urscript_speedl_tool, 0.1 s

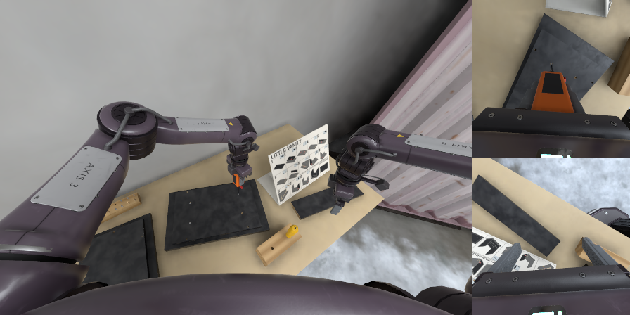R 381 565 269, 16 98 -8, -44 0 -90, 110. L 7 600 379, -2 100 -2, 58 0 -82, 42. Base. Head 0 50. Camera 1569, 0 77 64, 100 0 0

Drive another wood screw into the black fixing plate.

speedl(in_tool([0.000, 0.000, 0.000, 0.00, 0.00, 0.00]), a=5) # right
rq_move(0) # right
speedl(in_tool([-0.003, 0.005, 0.023, 0.00, 0.00, 0.00]), a=5) # left
rq_move(181) # left
set_base([0.000, 0.000, 0.00])
set_head([0.00, 0.00])
